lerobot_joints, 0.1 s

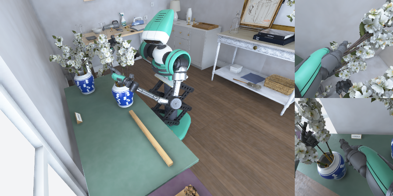R joints 24 65 19 125 107 -79 53, 414 -206 1075, -20 77 -60, 98 13 -15, 0, tips 64 96 79, 23 64 95, 5 66 100, -12 62 95, -30 56 82. L joints 33 21 -23 116 113 -27 38, 486 -19 1126, -26 -85 46, -97 24 -11, 0, tips 63 -96 79, 23 -50 63, 5 -44 53, -12 -42 51, -29 -48 58. Torso joints 183. Base. Camera 786 1019 1591, -37 -71 -60, -85 52 -9
{"right_j1.pos": 23.9, "right_j2.pos": 64.7, "right_j3.pos": 19.3, "right_j4.pos": 125.3, "right_j5.pos": 107.5, "right_j6.pos": -78.8, "right_j7.pos": 53.0, "right_grip.pos": 0, "right_thumb_x.pos": 63.9, "right_thumb_y.pos": 96.1, "right_thumb_z.pos": 79.4, "right_index_x.pos": 22.7, "right_index_y.pos": 64.4, "right_index_z.pos": 95.1, "right_middle_x.pos": 4.8, "right_middle_y.pos": 66.2, "right_middle_z.pos": 100.5, "right_ring_x.pos": -12.4, "right_ring_y.pos": 61.6, "right_ring_z.pos": 94.9, "right_little_x.pos": -30.1, "right_little_y.pos": 55.9, "right_little_z.pos": 82.0, "left_j1.pos": 33.1, "left_j2.pos": 21.3, "left_j3.pos": -22.7, "left_j4.pos": 115.9, "left_j5.pos": 112.6, "left_j6.pos": -27.0, "left_j7.pos": 38.0, "left_grip.pos": 0, "left_thumb_x.pos": 63.5, "left_thumb_y.pos": -96.3, "left_thumb_z.pos": 79.4, "left_index_x.pos": 22.8, "left_index_y.pos": -50.2, "left_index_z.pos": 63.1, "left_middle_x.pos": 5.2, "left_middle_y.pos": -44.3, "left_middle_z.pos": 52.9, "left_ring_x.pos": -12.1, "left_ring_y.pos": -42.5, "left_ring_z.pos": 51.5, "left_little_x.pos": -29.4, "left_little_y.pos": -47.5, "left_little_z.pos": 58.0, "t1.pos": 182.7, "forward.pos": 0.0, "left.pos": 0.0, "turn_left.pos": 0.0}

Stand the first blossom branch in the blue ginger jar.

{"right_j1.pos": 23.9, "right_j2.pos": 64.7, "right_j3.pos": 19.3, "right_j4.pos": 125.3, "right_j5.pos": 107.4, "right_j6.pos": -78.8, "right_j7.pos": 53.0, "right_grip.pos": 0, "right_thumb_x.pos": 63.9, "right_thumb_y.pos": 96.1, "right_thumb_z.pos": 79.4, "right_index_x.pos": 22.7, "right_index_y.pos": 64.3, "right_index_z.pos": 95.0, "right_middle_x.pos": 4.8, "right_middle_y.pos": 66.1, "right_middle_z.pos": 100.4, "right_ring_x.pos": -12.4, "right_ring_y.pos": 61.5, "right_ring_z.pos": 94.8, "right_little_x.pos": -30.1, "right_little_y.pos": 55.8, "right_little_z.pos": 81.9, "left_j1.pos": 28.0, "left_j2.pos": 17.9, "left_j3.pos": -21.3, "left_j4.pos": 114.6, "left_j5.pos": 114.5, "left_j6.pos": -30.8, "left_j7.pos": 30.3, "left_grip.pos": 0, "left_thumb_x.pos": 64.4, "left_thumb_y.pos": -95.6, "left_thumb_z.pos": 80.0, "left_index_x.pos": 22.9, "left_index_y.pos": -51.1, "left_index_z.pos": 62.7, "left_middle_x.pos": 5.2, "left_middle_y.pos": -46.1, "left_middle_z.pos": 52.6, "left_ring_x.pos": -12.2, "left_ring_y.pos": -43.1, "left_ring_z.pos": 51.2, "left_little_x.pos": -29.5, "left_little_y.pos": -47.8, "left_little_z.pos": 57.5, "t1.pos": 182.7, "forward.pos": -0.1, "left.pos": -0.1, "turn_left.pos": 0.0}
